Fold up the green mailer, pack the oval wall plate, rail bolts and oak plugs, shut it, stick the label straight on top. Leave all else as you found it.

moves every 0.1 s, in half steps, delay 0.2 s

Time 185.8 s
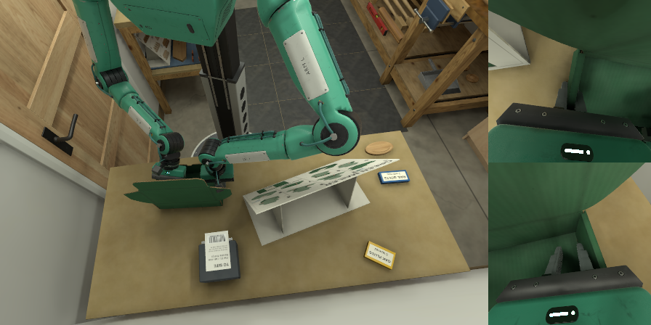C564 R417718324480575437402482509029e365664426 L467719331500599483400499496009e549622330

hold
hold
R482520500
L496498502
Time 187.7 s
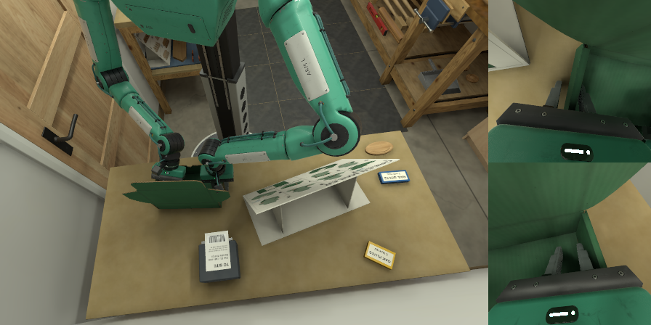C564 R416718324480576438402483510031e365664426 L467717331500599483400499496032e549622329

R527428538540484473500 L504424505
R510420544547486477500e468480467 L497420504e510466484
R498410541547490486500e479480452 L495420503499500498500e505464482
R496418533539496494500e497486453 L495432498
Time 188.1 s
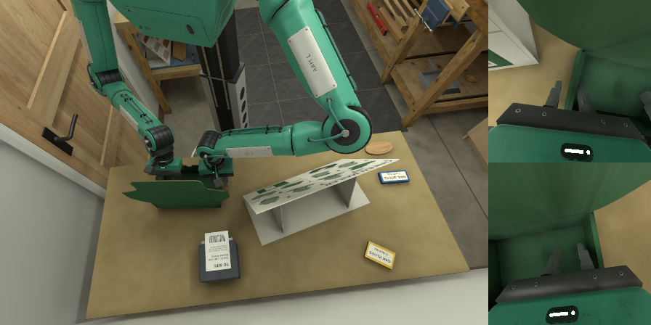C564 R420704332499593463400498498032e360662422 L467701332500599483400499496032e554616328

R498452519521498498500 L497462499
R502484508
hold
hold
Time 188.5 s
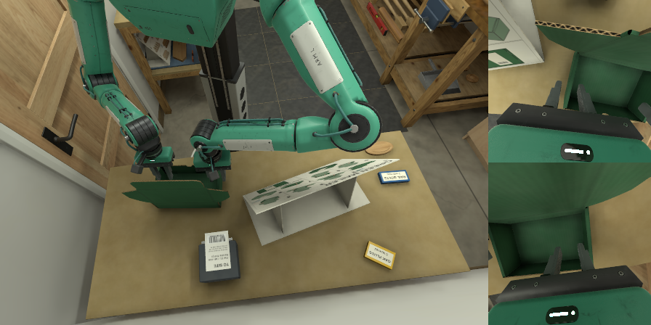C564 R420695335501597476400500497032e359661416 L467695331500599483400500496032e555612326

L497500504
hold
R496498502 L496500502
R496498502 L496500502
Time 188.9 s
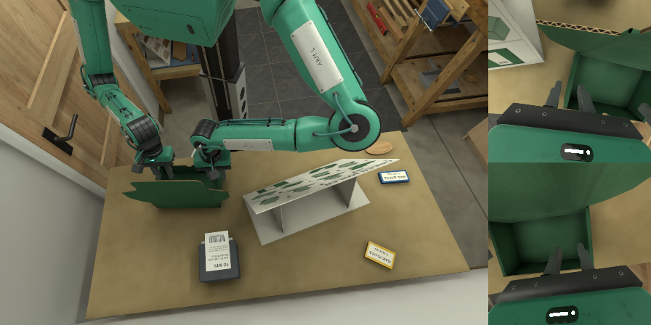C564 R420695335501597476400500497032e360661416 L467695331500599483400500496032e554613326

L497500504
hold
R499500503
hold
B497506501
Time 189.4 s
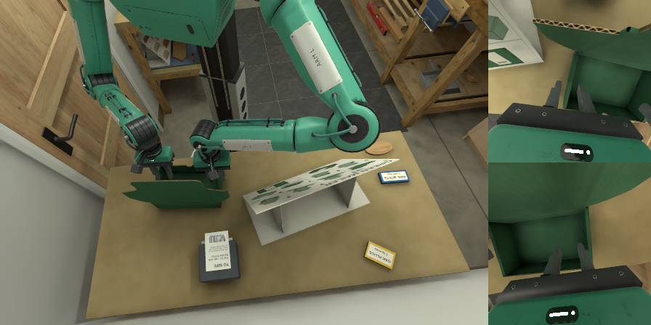C564 R420695335501597476400500497032e359661416 L467695331500599483400500496032e554613326

B491517503
B485531506
R511496504501500502500 B479542508
B475550510
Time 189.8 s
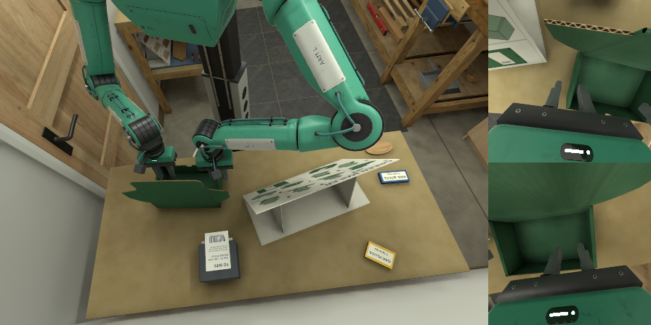C564 R426696335502597476400501496032e367661417 L473695332501599483400501495032e562613328

B473553510
B474551510
B476545508
B482535507
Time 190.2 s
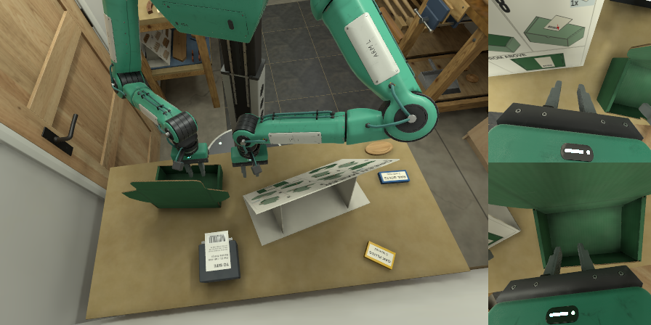C564 R459695338501597476400499492032e391661417 L506695337501599483400499492032e589613334

B489522504
hold
hold
hold
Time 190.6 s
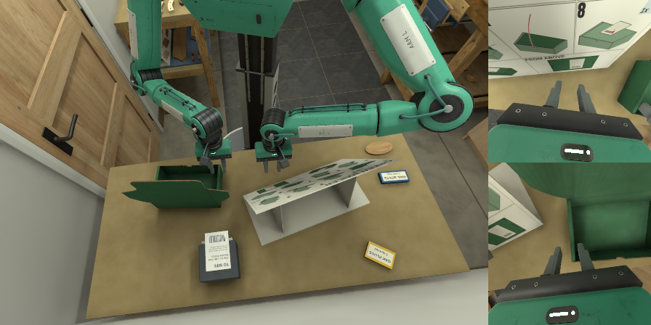C564 R468695340501597476400499492032e402660418 L515695338501599483400499491032e601613337

hold
hold
hold
hold
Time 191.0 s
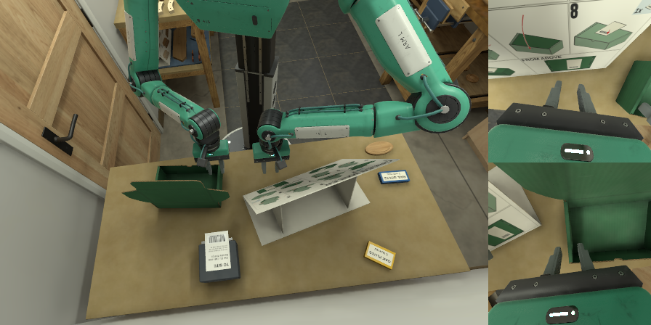C564 R467695339502597476400500492032e402660418 L514695338501599483400500491032e601613337

hold
hold
hold
R459496516500506500500 L538492524502516499540
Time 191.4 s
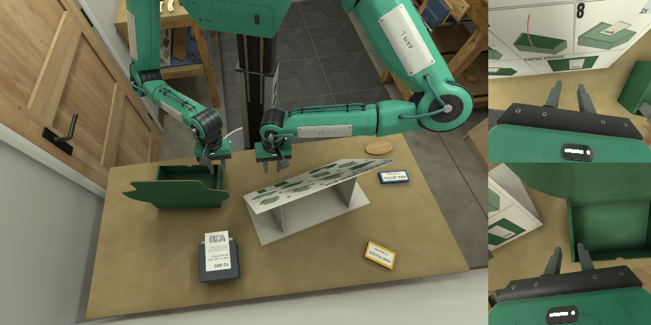C564 R467695339502597476400500492032e402660418 L514695338501599483400500491032e601613337

R418492527502510499500 L577484547505532497540
R397492535502512499500 L596480560505540496540
R399492534502512499500 L594482559505540496532
R396494533503514501500 L595488553506540495500e581438552
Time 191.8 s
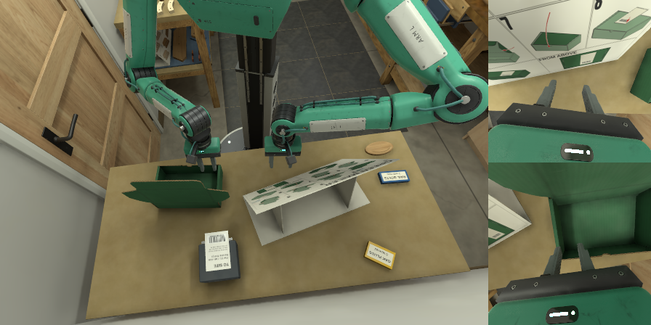C564 R454694344501597477400500497032e393659425 L527692345500599485400501510072e613607343

R396494529503514501500 L595492549506540495500
R397494531503512501500 L600496544506540495500
R400492532502512499500e437466544 L601500542506540495500
R399492534502514499500 L603506536506540495500
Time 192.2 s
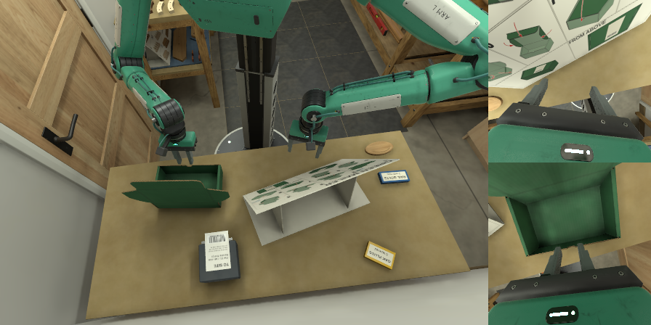C564 R430693351499598479400500508032e380655437 L550691356500599490409504542084e630594356

R398492532503514501500 L603512532506540495500
R398494532503512501500 L604516527506540495500
R397494531502512499500 L604516525506540495500
R397494531502514499500 L606516526505538496500
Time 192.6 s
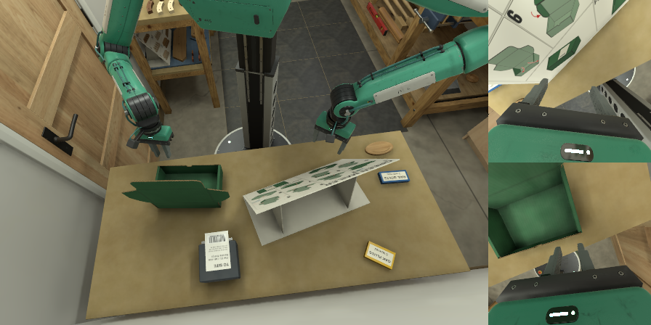C564 R409691358497598481401500517032e367646448 L573694361501600494426505567084e642581372

R398494532503514501500 L604516527505538497500
R398492532503512501500 L606518526506540495500
R404494532503512501500 L605518524506540495500
R438496519 L605518524505540496500
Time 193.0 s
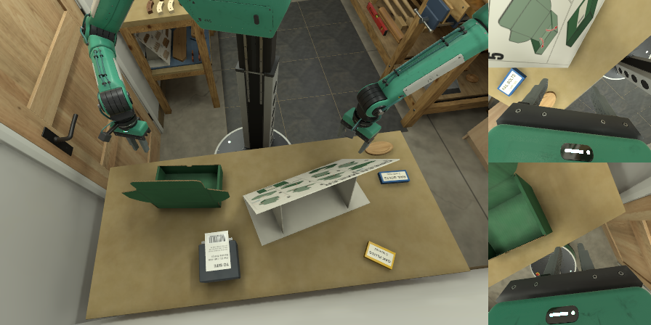C564 R390690363496598483403500525032e357636459 L592697365502600497445503583084e648571386

L605516524505540496500e508472539
L605516524506540495500e505480533
L597516521505538496500e503482519
L562510517503524496500
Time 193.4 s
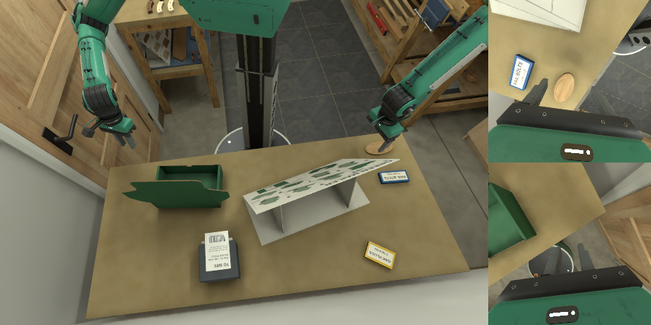C564 R383689365495599484404500528032e354632462 L617701370506600501474501597084e650564395

L522502509
L499498503
hold
L496498502500500500500
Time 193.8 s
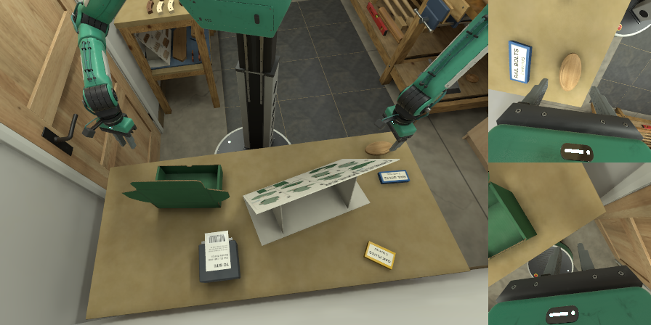C564 R383689365495599484404500528032e354631462 L623702371507600501481500598084e650563395

hold
R500500504
R498500505
R498500505
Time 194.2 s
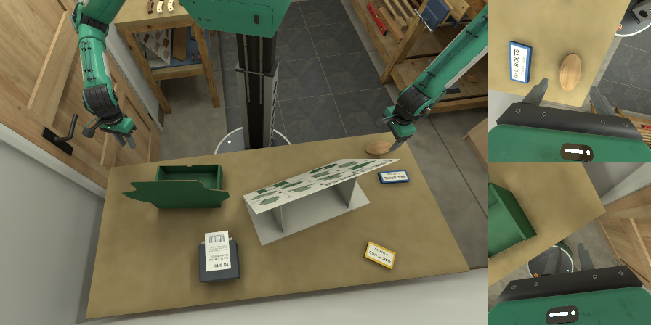C564 R383689366495599484404500528032e354631462 L623702371507600501481500598084e650563395

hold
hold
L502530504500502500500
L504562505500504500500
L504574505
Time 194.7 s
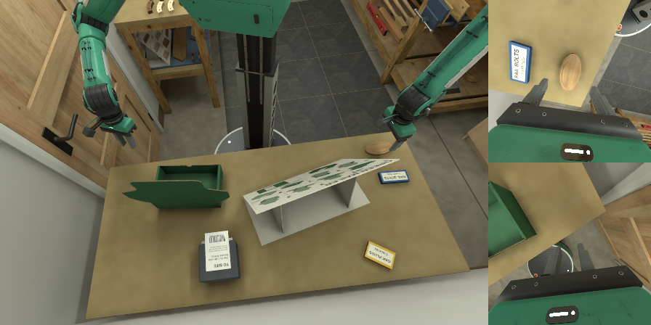C564 R383689366495598484404500528032e354631463 L623704371507600501481500598084e649564394

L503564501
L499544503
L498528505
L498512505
